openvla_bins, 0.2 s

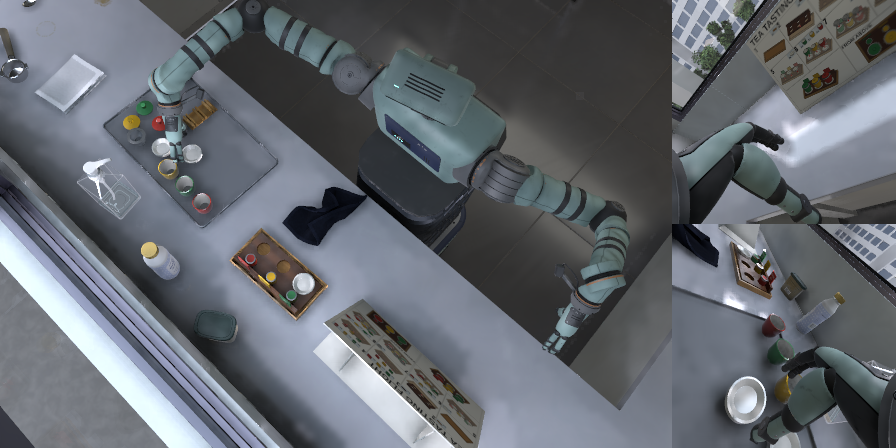R -432 -219 1561, -2 34 94, -5 94 -34, 72, tips 13 -3 104, 18 81 105, 3 82 105. L 524 253 1336, -2 34 94, 40 -86 32, 81, tips 13 10 103, 18 -89 104, 3 -89 105. Base. Camera 1479, 2 -34 -94

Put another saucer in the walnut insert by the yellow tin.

136 132 139 128 128 128 228 128 128 128 128 128 128 128 128 128 128 128 128 128 128 128 255 128 128 128 128 128 128 128 128 128 128 128 128
